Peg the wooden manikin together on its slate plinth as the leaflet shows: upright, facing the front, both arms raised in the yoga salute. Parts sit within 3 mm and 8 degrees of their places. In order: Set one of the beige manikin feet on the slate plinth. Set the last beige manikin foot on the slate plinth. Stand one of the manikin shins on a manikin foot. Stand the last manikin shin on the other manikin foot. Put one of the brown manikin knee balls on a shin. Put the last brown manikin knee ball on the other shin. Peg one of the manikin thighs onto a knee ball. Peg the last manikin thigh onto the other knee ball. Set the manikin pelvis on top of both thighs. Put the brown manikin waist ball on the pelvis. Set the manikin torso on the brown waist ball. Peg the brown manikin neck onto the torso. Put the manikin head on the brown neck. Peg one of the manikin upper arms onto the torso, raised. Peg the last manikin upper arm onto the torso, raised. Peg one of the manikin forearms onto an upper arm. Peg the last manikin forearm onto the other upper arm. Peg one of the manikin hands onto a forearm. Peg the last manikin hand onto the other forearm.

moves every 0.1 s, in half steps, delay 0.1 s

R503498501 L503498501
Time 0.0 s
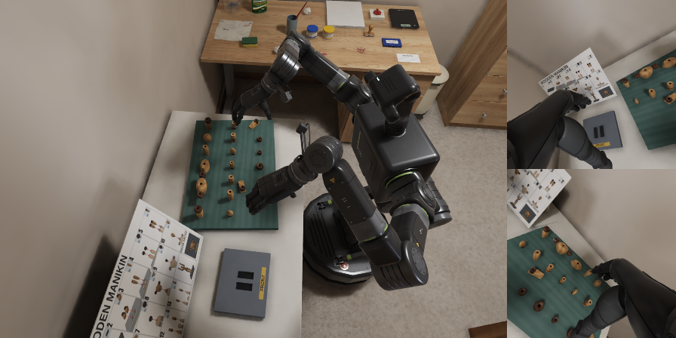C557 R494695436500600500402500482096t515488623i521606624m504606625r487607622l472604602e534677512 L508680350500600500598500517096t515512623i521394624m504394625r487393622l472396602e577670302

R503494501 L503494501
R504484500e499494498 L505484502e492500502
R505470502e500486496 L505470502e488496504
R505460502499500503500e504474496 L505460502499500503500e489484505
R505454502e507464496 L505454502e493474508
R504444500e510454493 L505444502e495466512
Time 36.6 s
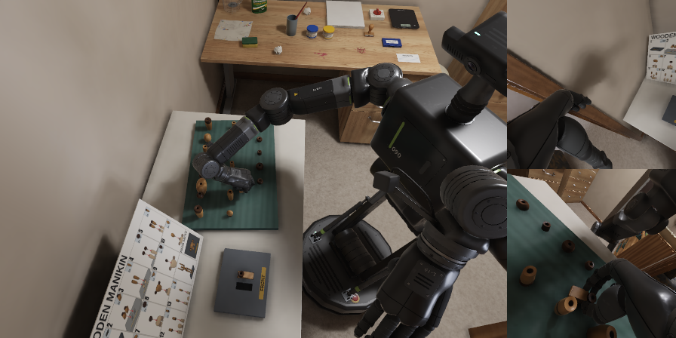C557 R483748399504600501599496515014t515529624i524558625m506559625r490540562l479540555e515679435 L546627276500600500558500581096t515512623i521394624m504394625r487393622l472396602e617618258

R501432493500516500500e490464521
R501414479500526500500r500501497l500500498e493464521
R504416462499534498500e494472510
R504428446499538498500
R503448434500540500500r499501498l500501499
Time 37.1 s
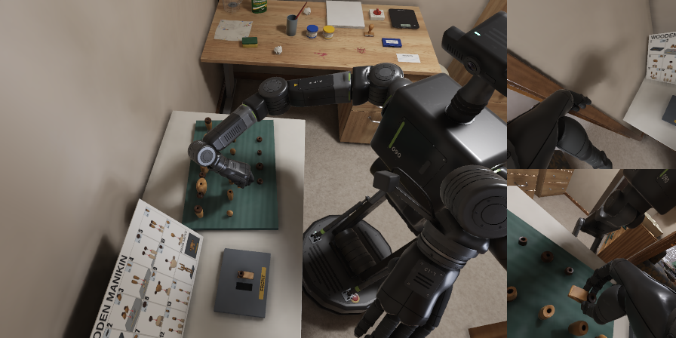C557 R483731394504600500600496496014t515529624i523558625m506559625r490541558l479540552e513672440 L546627276500600500558500581096t515512623i521394624m504394625r487393622l472396602e617618258

R503468427500540500500
R503482427500540500500
R503488429498538501500r500502499l500501499
R503490431498538501500
R504492433498540501500
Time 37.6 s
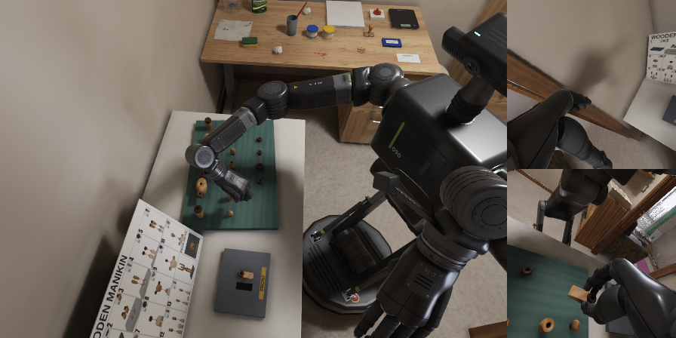C557 R483724376504600499592496462014t515529624i523558625m506559625r490543556l478541551e512671434 L546627276500600500558500581096t515512623i521394624m504394625r487393622l472396602e617618258

R503494434498540501500e498500483
R502494436498538501500
R502494436500538500500
R502494436500540500500
R502496436498540501500
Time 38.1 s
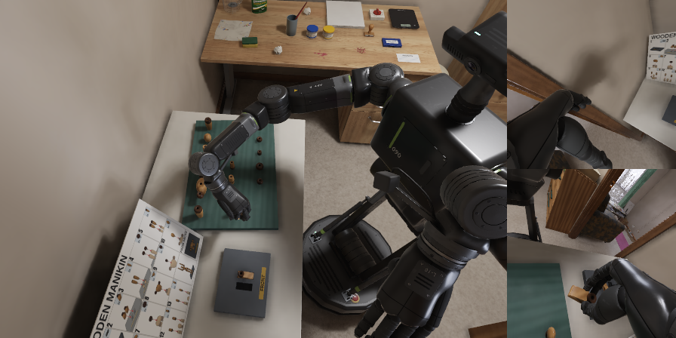C557 R484723359504600498574496433014t515529624i523558625m506559625r490543556l478542551e512671430 L546627276500600500558500581096t515512623i521394624m504394625r487393622l472396602e617618258

R501496439498538501500
R503498438498538501500
R502498436498538501500e500498482
R502500436498538501500
R501500435499540503500
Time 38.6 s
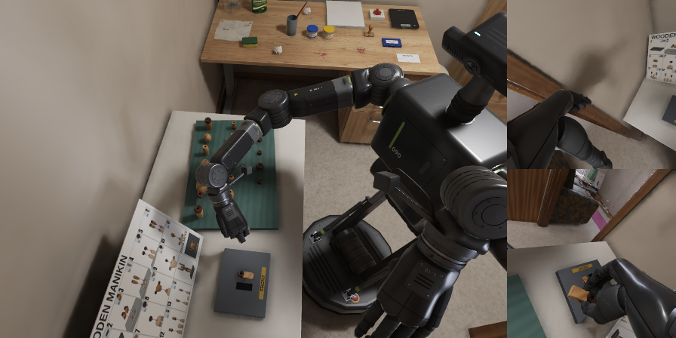C557 R484723342503600497547496412014t515529624i523558625m506559625r490543556l478542551e513672426 L546627276500600500558500581096t515512623i521394624m504394625r487393622l472396602e617618258

R503506434501540502500
R504508433500538500500
R505514430498538501500
R504522428498540501500
R504534428499540503500e512506447
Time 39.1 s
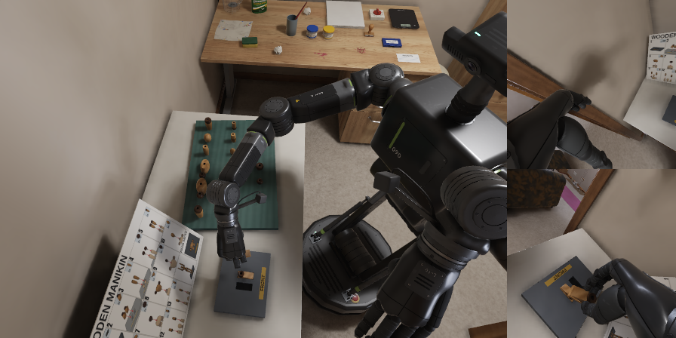C557 R484726324501600496514496401014t515529624i523558625m506559625r490543556l478542551e514673418 L546627276500600500558500581096t515512623i521394624m504394625r487393622l472396602e617618258

R506546432499538503500e514506444
R505560444499534503500
R504566460500530500500
R503558479500522500500
R501540493499514503500
